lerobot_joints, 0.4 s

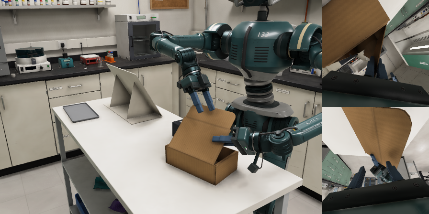R joints 94 24 -97 94 -80 49 -28, 486 55 229, 11 57 -81, -99 -4 -16, 60. L joints 55 51 -83 83 -12 42 -160, 504 121 131, 21 -96 -20, 67 -1 74, 8. Torso joints 485. Base. Camera 1242 634 555, -65 -69 -32, -73 69 -3
{"right_j1.pos": 93.8, "right_j2.pos": 23.9, "right_j3.pos": -97.2, "right_j4.pos": 94.1, "right_j5.pos": -79.9, "right_j6.pos": 49.2, "right_j7.pos": -28.3, "right_grip.pos": 55, "left_j1.pos": 55.4, "left_j2.pos": 51.5, "left_j3.pos": -83.3, "left_j4.pos": 83.2, "left_j5.pos": -11.9, "left_j6.pos": 42.5, "left_j7.pos": -160.1, "left_grip.pos": 7, "t1.pos": 485.3, "forward.pos": 0.0, "left.pos": 0.0, "turn_left.pos": 0.0}

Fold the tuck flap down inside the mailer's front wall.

{"right_j1.pos": 93.5, "right_j2.pos": 24.4, "right_j3.pos": -97.5, "right_j4.pos": 95.2, "right_j5.pos": -80.8, "right_j6.pos": 48.4, "right_j7.pos": -27.7, "right_grip.pos": 55, "left_j1.pos": 55.4, "left_j2.pos": 51.4, "left_j3.pos": -83.3, "left_j4.pos": 83.0, "left_j5.pos": -11.9, "left_j6.pos": 42.5, "left_j7.pos": -160.2, "left_grip.pos": 0, "t1.pos": 485.1, "forward.pos": -0.1, "left.pos": 0.0, "turn_left.pos": 0.0}
